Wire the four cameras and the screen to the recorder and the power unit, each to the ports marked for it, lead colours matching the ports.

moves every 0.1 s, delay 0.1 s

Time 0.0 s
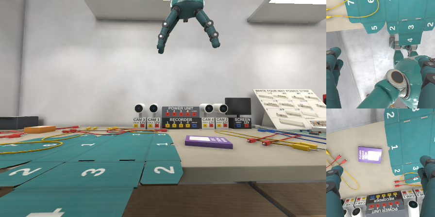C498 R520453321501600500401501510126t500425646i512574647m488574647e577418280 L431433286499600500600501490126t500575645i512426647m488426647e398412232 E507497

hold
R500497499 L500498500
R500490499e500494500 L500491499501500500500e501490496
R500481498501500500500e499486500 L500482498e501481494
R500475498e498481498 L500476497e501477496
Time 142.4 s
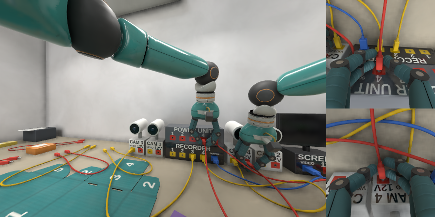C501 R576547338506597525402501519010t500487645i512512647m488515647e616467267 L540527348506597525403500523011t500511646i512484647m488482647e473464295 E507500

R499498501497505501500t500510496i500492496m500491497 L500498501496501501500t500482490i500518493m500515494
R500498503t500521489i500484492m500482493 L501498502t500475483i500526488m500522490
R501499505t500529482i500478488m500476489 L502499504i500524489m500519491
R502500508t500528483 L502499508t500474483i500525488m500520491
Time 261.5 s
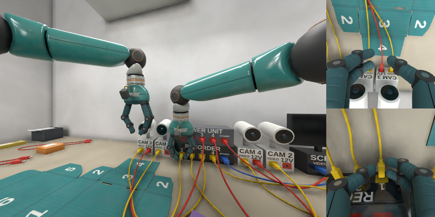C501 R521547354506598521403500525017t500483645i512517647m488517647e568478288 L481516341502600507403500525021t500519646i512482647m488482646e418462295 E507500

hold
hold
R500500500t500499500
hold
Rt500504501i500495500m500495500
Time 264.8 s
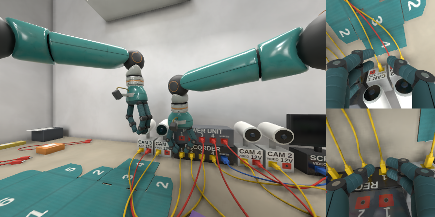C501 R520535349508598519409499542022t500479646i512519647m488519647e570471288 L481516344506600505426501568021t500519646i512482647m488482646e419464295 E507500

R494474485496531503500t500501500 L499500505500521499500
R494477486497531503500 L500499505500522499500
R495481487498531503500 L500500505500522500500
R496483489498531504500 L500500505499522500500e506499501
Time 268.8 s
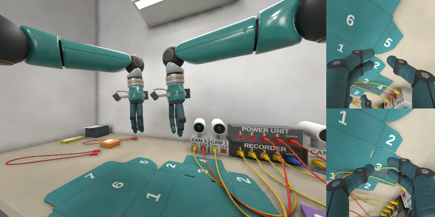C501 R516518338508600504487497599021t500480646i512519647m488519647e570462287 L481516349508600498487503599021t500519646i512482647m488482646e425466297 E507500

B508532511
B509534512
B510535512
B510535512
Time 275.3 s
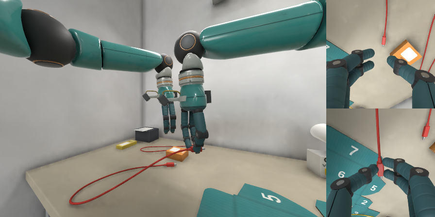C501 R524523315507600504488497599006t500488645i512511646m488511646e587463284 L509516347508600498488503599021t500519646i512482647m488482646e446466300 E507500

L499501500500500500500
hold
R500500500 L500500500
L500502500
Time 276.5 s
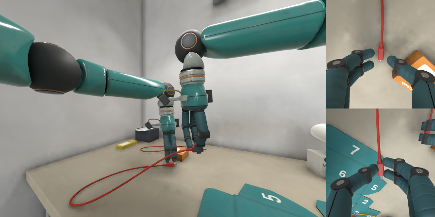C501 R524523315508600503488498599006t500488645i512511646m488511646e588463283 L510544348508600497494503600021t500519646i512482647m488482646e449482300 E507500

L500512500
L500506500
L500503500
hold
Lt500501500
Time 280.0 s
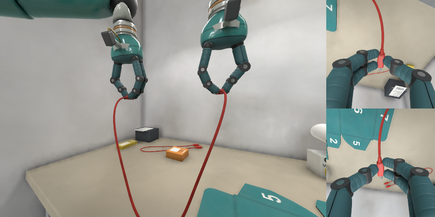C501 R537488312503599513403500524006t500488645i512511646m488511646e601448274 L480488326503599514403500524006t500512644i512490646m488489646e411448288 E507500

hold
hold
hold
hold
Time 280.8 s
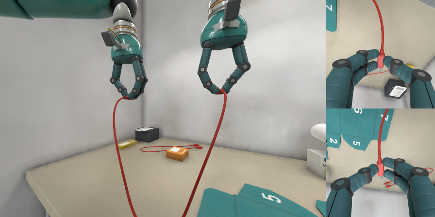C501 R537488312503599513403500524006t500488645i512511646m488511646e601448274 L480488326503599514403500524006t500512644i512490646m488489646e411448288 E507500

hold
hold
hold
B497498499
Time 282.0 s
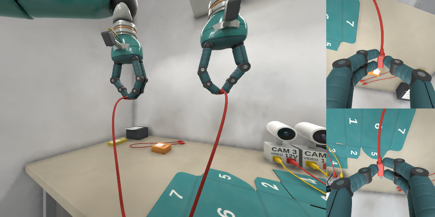C500 R537488312503599514403499524006t500488645i512511646m488511646e600449275 L480488326503599514403500524006t500512644i512490646m488489646e411449289 E507500

B498491496
B495484495
B492478493
B490474491
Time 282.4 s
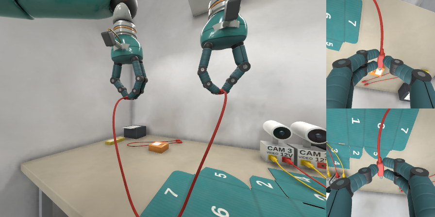C501 R537488312503599513403500524006t500488645i512511646m488511646e603448273 L480488326504599514403500524006t500512644i512490646m488489646e413448288 E507500

B490471489
B489468488
B488466488
B488466488
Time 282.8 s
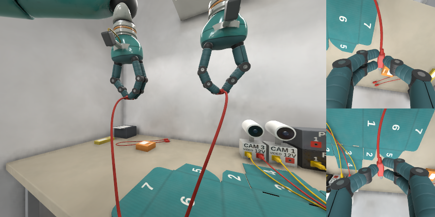C501 R537488312503599513403500524006t500488645i512511646m488511646e603448272 L480488326503599514403500524006t500512644i512490646m488489646e414448288 E507500

B487465487
Rt500519491i500482492m500484493 B487466487
B489467488
B490470489
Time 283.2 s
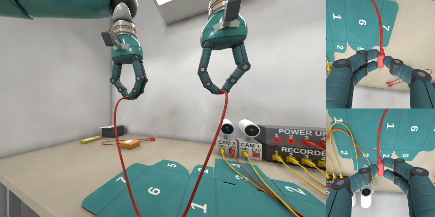C501 R537488312503599513403500524006t500488645i512511646m488511646e601448274 L480488326503599514403500524006t500512644i512490646m488489646e411448288 E507500

B490473491
B492477492
B494481493
B495487495
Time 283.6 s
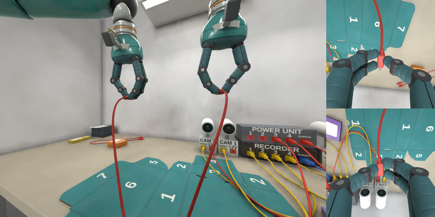C501 R537488312503599513403500524006t500488645i512511646m488511646e601448274 L480488326503599514403500524006t500512644i512490646m488489646e411448288 E507500

B497492497
hold
B500495498
B500488496
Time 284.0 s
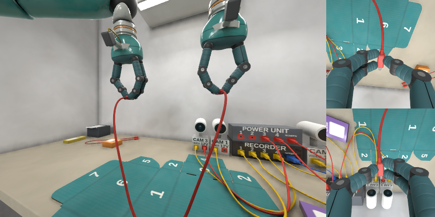C501 R537488312503599513403500524006t500488645i512511646m488511646e601448274 L480488326503599514403500524006t500512644i512490646m488489646e412448288 E507500

B500481494
B500475492
B500470490
B500468489
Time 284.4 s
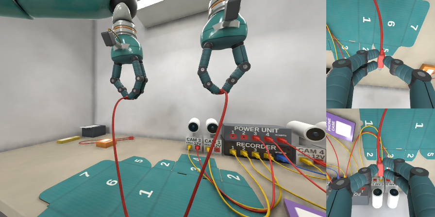C501 R537488312503599513403500524006t500488645i512511646m488511646e603448273 L480488326504599514403500524006t500512644i512490646m488489646e413448288 E507500

B500470490
B500473491
B500478493
B500484494
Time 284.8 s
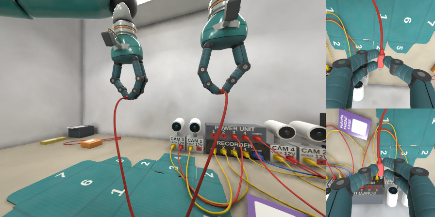C501 R537488312503599513403500524006t500488645i512511646m488511646e602448274 L480488326503599514403500524006t500512644i512490646m488489646e412448288 E507500

B500492497
B502496499
Lt500482492m500515493 B505493498
B510485495
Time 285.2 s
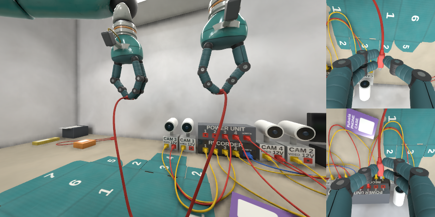C501 R537488312503599514403500524006t500488645i512511646m488511646e602448274 L480488326503599514403500524006t500512644i512490646m488489646e412448289 E507500

B514477492
B517472491
B519470491
B519469491
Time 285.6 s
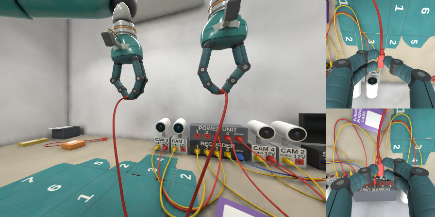C501 R537488312503599513403500524006t500488645i512511646m488511646e600448274 L480488326503599514403500524006t500513645i512490646m488489646e411448288 E507500

B517472491
B514477492
B509485495
B504493498
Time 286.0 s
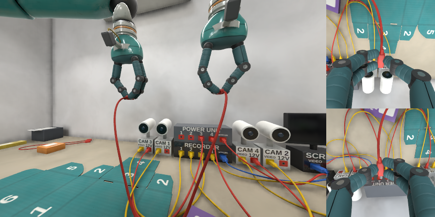C501 R537488312503599513403500524006t500488645i512511646m488511646e601448274 L480488326503599514403500524006t500513645i512490646m488489646e411448288 E507500

hold
hold
hold
hold
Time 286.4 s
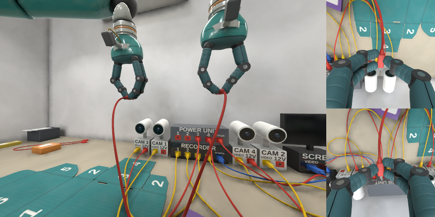C501 R537488312503599513403500524006t500488645i512511646m488511646e601448274 L480488326503599514403500524006t500513645i512490646m488489646e412448288 E507500

hold
hold
hold
hold
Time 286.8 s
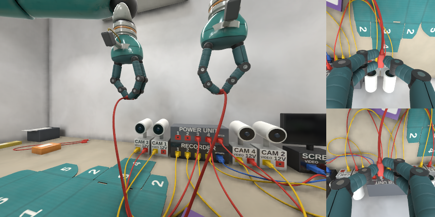C501 R537488312503599513403500524006t500488645i512511646m488511646e601448274 L480488326503599514403500524006t500513645i512490646m488489646e411448288 E507500

R499506505501500501500 L506511506
R499513511501500502500 L512524513501499500500
R498520516501500502500 L518536520502498500500
R497523519502499503500 L520541523
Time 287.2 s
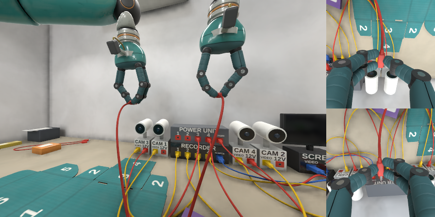C501 R536490314502599514403498524006t500488645i512511646m488511646e601450275 L482493329503599514403500524006t500513645i512490646m488489646e413451290 E507500

R497525520503499504500 L521544524502499499500
R498525520503500503500 L521544524503499499500e520521511
R497525519503500503500 L521545524502498499500e523521510
R497525519503500504500 L520545524502498499500e524523509
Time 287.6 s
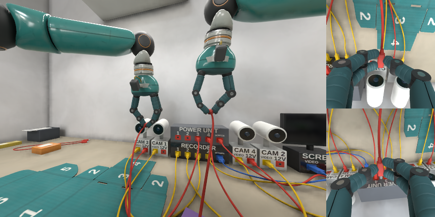C501 R535501323497598517403493523006t500488645i512511646m488511646e601457277 L491512339503598517402500522006t500513645i512490646m488489646e422460296 E507500

R497523520502500504500 L518545524e524524507
R498524519502499503500 L516546522502499500500
R498520517503499502500 L513539519
R498516512502500502500 L509531515
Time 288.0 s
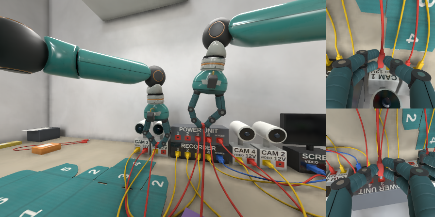C501 R533513332492597521403487522006t500488645i512511646m488511646e600465279 L500534351503598519402499519006t500513645i512490646m488489646e436474300 E507500

R498511508 L505521510501500499500
R499507506501500501500 L503514506
R500504503 L501507503
hold
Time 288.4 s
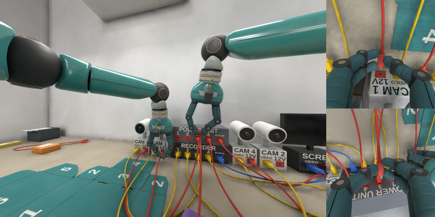C501 R532518336490597523404485522006t500488645i512511646m488511646e599468279 L502543355504598520402500519006t500513645i512490646m488489646e439478300 E507500

L500500500
hold
hold
L501500502
L501500505
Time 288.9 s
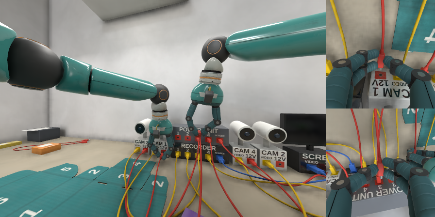C501 R532518336490597523404485522006t500488645i512511646m488511646e599468279 L502543356504598520402500519006t500513645i512490646m488489646e439478300 E507500

L500500506
L500501506
L500501505
L500501505500501500500
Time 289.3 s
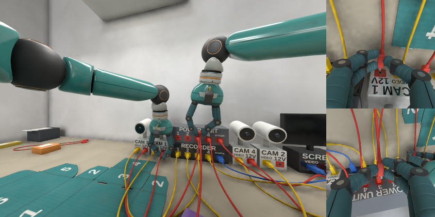C501 R532518336490597523404485522006t500488645i512511646m488511646e599468279 L502543358504598520402500519006t500513645i512490646m488489646e441479300 E507500

L501501505
L502500505
L502500506
L501500506
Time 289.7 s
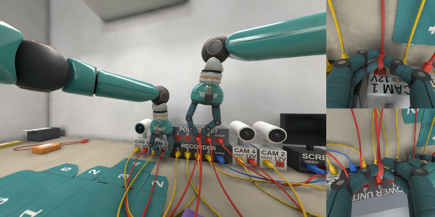C501 R532518336490597523404485522006t500488645i512511646m488511646e599468279 L502544360504598520402500520006t500513645i512490646m488489646e444479300 E507500

L501500506
L502500507
L502500506
L500500500500500500500
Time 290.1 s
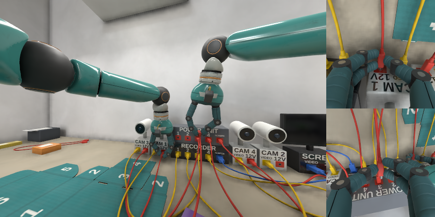C501 R533518336490597523404485522006t500488645i512511646m488511646e599468280 L503544362504598520402500520006t500513645i512490646m488489645e446480301 E507500

L500500500501500500500
hold
Lt500481490m500514494
hold
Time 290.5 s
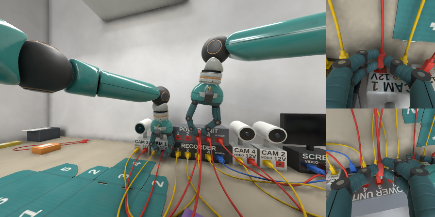C501 R532518336490597523404485522006t500488645i512511646m488511646e599468279 L502544361504598520402500520006t500513645i512490646m488489646e444480300 E507500

hold
Lt500485493i500512495m500511495
L500499501501500499500t500495498i500504499m500504499
Lt500501500i500499500m500499500
L500500501501500500500t500502500i500498500m500498500
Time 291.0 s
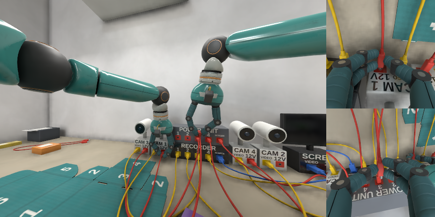C501 R532518336490597523404485522006t500488645i512511646m488511646e599468279 L502544361505598521402500520009t500514645i512489647m488488646e444480300 E507500

L500501500502501500500t500503500i500497500m500497500
L499502499502502499500t500503500i500497500m500497500
L497502498503502499500m500498500
L497501498503502499500i500497500m500498500
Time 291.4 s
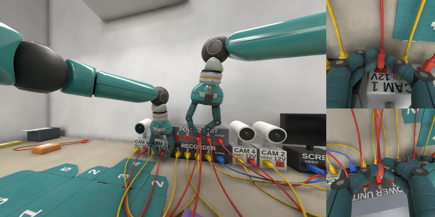C501 R532518336490597523404485522006t500488645i512511646m488511646e599468279 L502544361506597524402500522015t500517645i512485647m488485646e441480300 E507500

Li500497500
hold
Lm500499500
hold
L499501500501500500500t500497501i500504500m500503501
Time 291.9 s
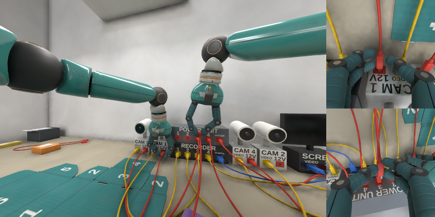C501 R532518336490597523404485522006t500488645i512511646m488511646e599468279 L502544361507597525403501523017t500517645i512483647m488484646e439480300 E507500

L499501499t500496501i500505500
L499502498502499500500t500496500i500505500m500504500
Lt500495500i500505500m500500499
L500501500500500500500t500494500i500505500
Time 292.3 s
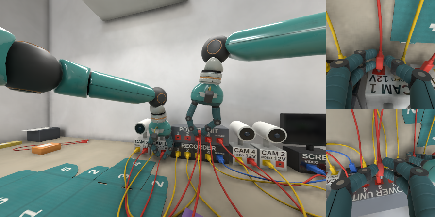C501 R532518336490597523404485522006t500488645i512511646m488511646e599468279 L501545360506596528403500522011t500514646i512487647m488486647e438480300 E507500

L500498501497501501500t500499500i500501500m500501500
L500496502495501502500t500490495i500509496m500511497
L501497503496501501500t500479488i500518491m500520492
L502498505t500471481i500524487m500525488
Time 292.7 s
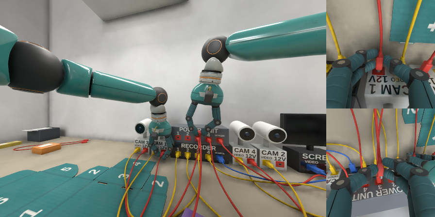C501 R532518336490597523404485522006t500488645i512511646m488511646e599468279 L501544361505597523403499523008t500512646i512488647m488486647e440480300 E507500

L502499508t500472482
L502499511m500524488
L502499513i500524488
L502499513
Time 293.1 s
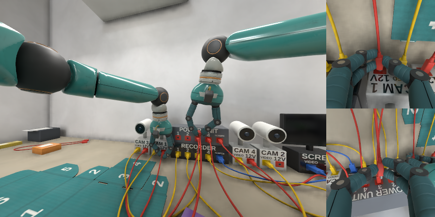C501 R532518336490597523404485522006t500488645i512511646m488511646e599468280 L502544362505598521403500524005t500509644i512489646m488487646e444480301 E507500

hold
hold
L500499508
L500499504
